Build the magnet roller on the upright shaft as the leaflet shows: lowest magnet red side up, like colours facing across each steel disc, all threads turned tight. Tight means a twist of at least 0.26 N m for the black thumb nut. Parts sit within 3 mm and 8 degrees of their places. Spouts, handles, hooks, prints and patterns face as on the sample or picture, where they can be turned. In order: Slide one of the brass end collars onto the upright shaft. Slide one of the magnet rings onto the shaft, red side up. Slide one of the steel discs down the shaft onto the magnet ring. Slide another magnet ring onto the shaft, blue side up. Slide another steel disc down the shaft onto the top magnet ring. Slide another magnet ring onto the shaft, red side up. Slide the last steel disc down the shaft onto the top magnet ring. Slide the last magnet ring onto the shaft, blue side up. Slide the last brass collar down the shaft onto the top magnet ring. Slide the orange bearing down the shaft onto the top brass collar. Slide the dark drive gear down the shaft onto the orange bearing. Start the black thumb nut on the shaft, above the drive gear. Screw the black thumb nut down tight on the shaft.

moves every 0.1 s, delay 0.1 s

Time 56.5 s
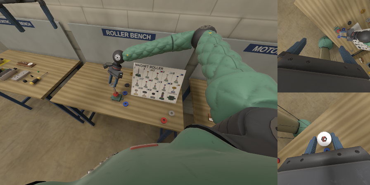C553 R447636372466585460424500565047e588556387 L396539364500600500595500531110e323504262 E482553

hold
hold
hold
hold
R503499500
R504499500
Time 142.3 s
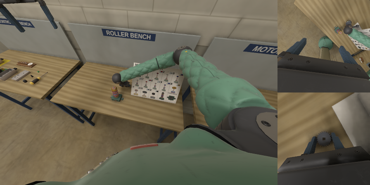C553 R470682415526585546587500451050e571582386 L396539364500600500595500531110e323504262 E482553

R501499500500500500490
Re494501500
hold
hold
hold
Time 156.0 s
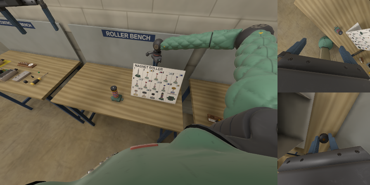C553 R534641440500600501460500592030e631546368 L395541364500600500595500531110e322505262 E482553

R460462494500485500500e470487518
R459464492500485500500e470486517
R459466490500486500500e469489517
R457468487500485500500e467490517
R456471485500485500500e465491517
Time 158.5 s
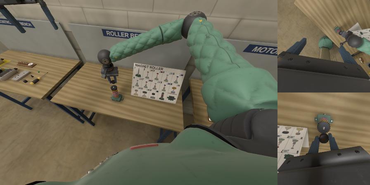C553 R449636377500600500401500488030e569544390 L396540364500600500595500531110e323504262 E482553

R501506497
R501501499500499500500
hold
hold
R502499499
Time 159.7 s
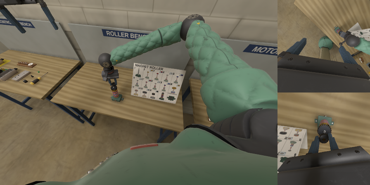C553 R450639376501600500401501486030e569545390 L396540364500600500595500531110e323504262 E482553

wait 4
R501499495
R500501491501500501500
R499503491
R500504493
R500504496
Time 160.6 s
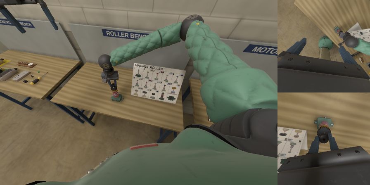C553 R449640374500600501401500486030e568546390 L396540364500600500595500531110e323504262 E482553

R501504498
R501502499
hold
hold
hold
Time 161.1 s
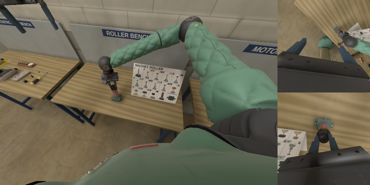C553 R449642373500600500401500486030e568547390 L396540364500600500595500531110e323504262 E482553

R501500499500521500500
R501500499500542501500
R501500500500551501500e498507501
R501500500500553500500
R501500500500552501500
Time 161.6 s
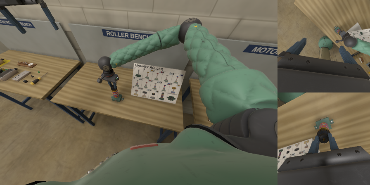C553 R449643373500600500414500551030e568550390 L396541364500600500595500531110e323505262 E482553

R501500500500552501500
R501500500500553501500
R501500500500553501500e499509500
R501500500500553501500
R502500500500552501500
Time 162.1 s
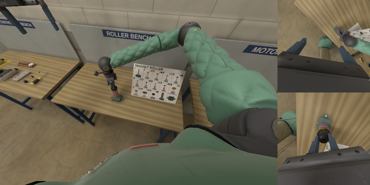C553 R448643373500600500492500600030e569554390 L396541364500600500595500531110e323505262 E482553

R502500500500551501500
R502500500500552501500e500509500
R502500499500553501500
R502500499500553500500
R502500499500552500500
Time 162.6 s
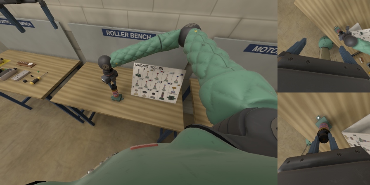C553 R449641374500600500576500565030e570555390 L396539364500600500595500531110e323504262 E482553

R502500499500552501500
R502500499500552501500e500510499
R502500499500552500500
R502500498500553501500
R502500498500552501500
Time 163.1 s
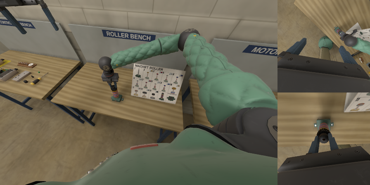C553 R449643374500600500597500477030e572561389 L396541364500600500595500531110e323505262 E482553

R502500498500552501500e500511499
R502500498500549501500
R501500498500534501500
R501500498500519501500
R501500499500510501500
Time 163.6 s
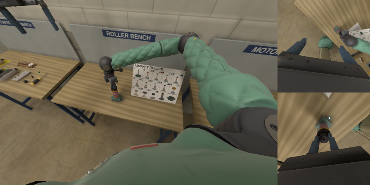C553 R449643374500600500559500419030e573565389 L396541364500600500595500531110e323505262 E482553

R501500499500508501500
R501500499500508500500
R501500499500508501500
R501500499500508501500
R501500499501508500500
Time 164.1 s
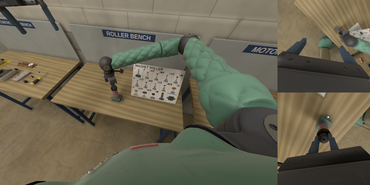C553 R449643374500600500546500411030e573566389 L395541364500600500595500531110e323505262 E482553

R501500499501508500500
R501500499500508501500
R499499498500507501500e498521497
R499499498501507500500e501550491
R501499499500507501500e503558488
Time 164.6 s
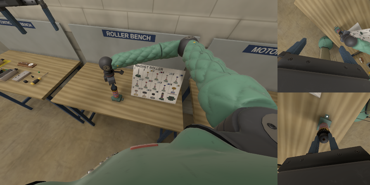C553 R449643374501600500533500406030e574575387 L396541364500600500595500531110e323505262 E482553

R501500499500504501500
hold
hold
hold
R501500499500500501513
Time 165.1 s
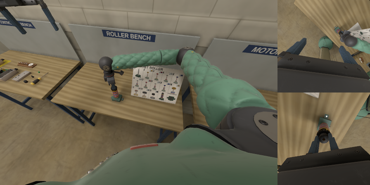C553 R449643374500600500529500404030e575583385 L395541364500600500595500531110e323505262 E482553

hold
hold
hold
R501498499501489500500
R501498499501468500500
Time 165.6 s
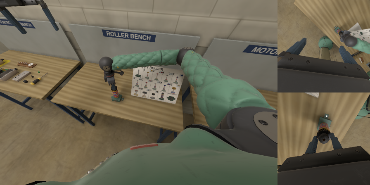C553 R449643374500600501535501406043e575583385 L396541364500600500595500531110e323505262 E482553

R500498499500451500500
R500498500500445500500
R501498500500444500500
R501498499500444500500
R500497499500443500500e494488503
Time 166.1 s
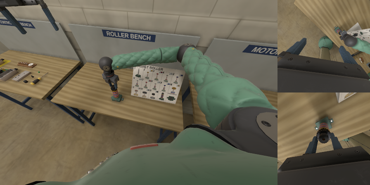C553 R449643374500600500597500475043e575577387 L396541364500600500595500531110e323505262 E482553

R500498499501443500500
R501498499501445500500
R501499499500444500500e495488503
R501499499500444500500
R501498499500443500500
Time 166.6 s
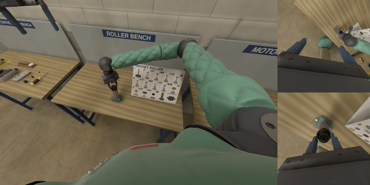C553 R449643374500600500571500570043e573569388 L396541364500600500595500531110e323505262 E482553

R501498498500444500500
R501498499500444500500
R502498499501445500500e495489502
R502498498501443500500
R502498498500444500500
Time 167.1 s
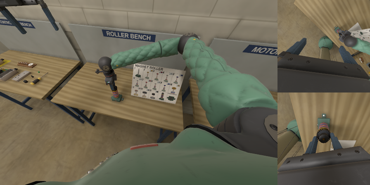C553 R449642373500600501476499597043e572563389 L396541364500600500595500531110e323504262 E482553

R502499499500445500500
R502498500500443500500
R502498499500443500500e494492501
R501498499500444499500
R501498499500444500500
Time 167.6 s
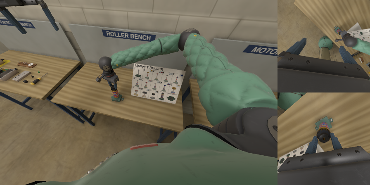C553 R449643373500600500405500530043e571559389 L396541364500600500595500531110e323505262 E482553

R501499499500444500500
R502499500501444500500e495493501
R502498500501444500500
R501498499500444500500
R501498499500444499500
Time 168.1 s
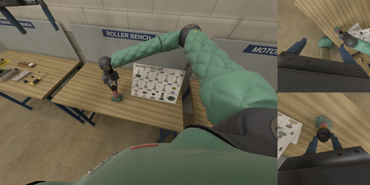C553 R449643373499600500425500434043e570555390 L396541364500600500595500531110e323505262 E482553

R501498499500444500500
R501498499500454500500e496495501
R502499499500476500500 Le502502507
Re495503500
hold
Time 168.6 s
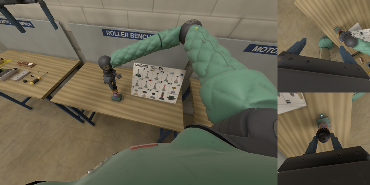C553 R449643374500600500478500402043e570552390 L396541364500600500595500531110e323504262 E482553

R502501499500500500460
R501499499500500500460
R501498499500500500460
R501498499
R501498499501500500490
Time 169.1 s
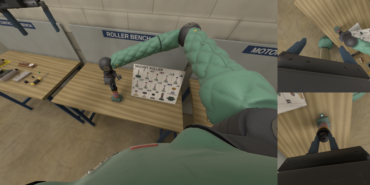C553 R449644373500600500478500402030e570554390 L396542364500600500595500531110e323505262 E482553

R501498499501500500490
R501498499500510500490
R501498499500531500500
R501498499500548501500
R501498499500554501500e499508500
R501498499500555500500
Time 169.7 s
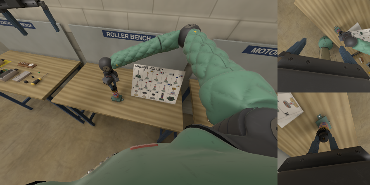C553 R449644373500600500435500424030e570556390 L396542364500600500595500531110e323505262 E482553

R501498499500555500500
R501498499500555501500
R501498499500555501500
R501498499500555500500e499509500
R501498499500555501500
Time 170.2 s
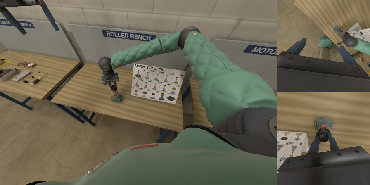C553 R449643373500600500401500514030e571559389 L396541364500600500595500531110e323505262 E482553

R501498499500555501500
R501498499500555501500
R501498499500555501500
R501498499500555501500e499510499
R501498499500554501500
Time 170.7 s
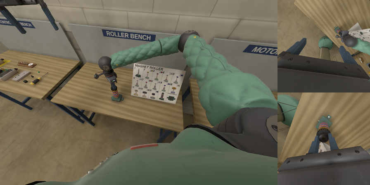C553 R449642373500600500458500591030e572563389 L396540364500600500595500531110e323504262 E482553

R501498499500554501500
R501498499500555501500
R501498499500554501500e500511499
R501498499501553501500
R501498499501555500500
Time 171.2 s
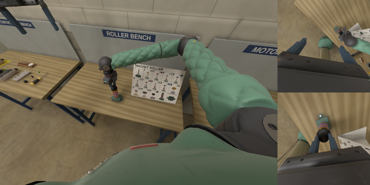C553 R449642373500600500553500585030e573568388 L396541364500600500595500531110e323504262 E482553

R501498499500556500500
R501498499500555501500
R501498499500555500500e498513498
R501498499500554500500
R501498499500554501500
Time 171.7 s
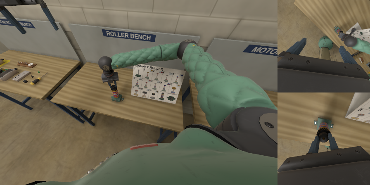C553 R449643373500600500600500501030e574575387 L396541364500600500595500531110e323504262 E482553

R501498499500555501500e498514497
R501498499500554500500
R501498499500554501500
R501498499500545501500
R501498499500523500500
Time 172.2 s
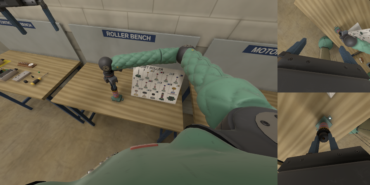C553 R449643373500600500556500417030e575582385 L396541364500600500595500531110e323505262 E482553

R501498499500507500500
hold
hold
hold
R501498499500500501513
hold
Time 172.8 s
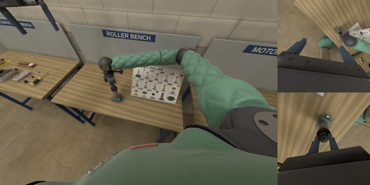C553 R449643373500600500545500411030e575583385 L396541364500600500595500531110e323505262 E482553

hold
hold
R502499499500498500500
R502499499500479500500e496494502
R501499499501458500500
R501498500501447500500
